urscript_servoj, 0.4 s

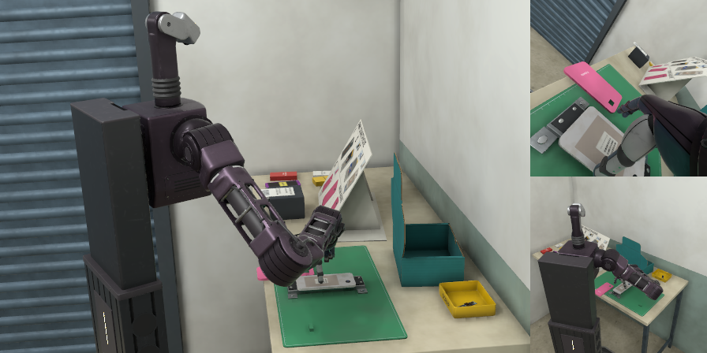R joints 5 53 -31 120 62 -57 -26, 356 -152 846, 1 0 -100, 46 89 0, 81, tips 13 -8 104, 20 86 105, 6 88 106, -8 33 56, -18 33 50. Torso joints 723. Base. Camera -600 -1615 1681, 46 83 -31, 86 -50 -5
servoj([0.0952, 0.9281, -0.5370, 2.0926, 1.0820, -0.9874, -0.4488])
rq_move(0)
set_thumb([0.013, -0.008, 0.104])
set_index([0.020, 0.086, 0.105])
set_middle([0.006, 0.088, 0.106])
set_ring([-0.008, 0.033, 0.056])
set_little([-0.018, 0.033, 0.050])
set_torso([0.723])
set_base([0.000, 0.000, 0.0000])

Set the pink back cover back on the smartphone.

servoj([0.0593, 0.7472, -0.6274, 2.2478, 0.7801, -1.1258, -0.2412])
set_thumb([0.013, -0.011, 0.104])
set_index([0.020, 0.090, 0.104])
set_middle([0.006, 0.090, 0.106])
set_ring([-0.008, 0.034, 0.056])
set_base([0.000, 0.000, 0.0001])
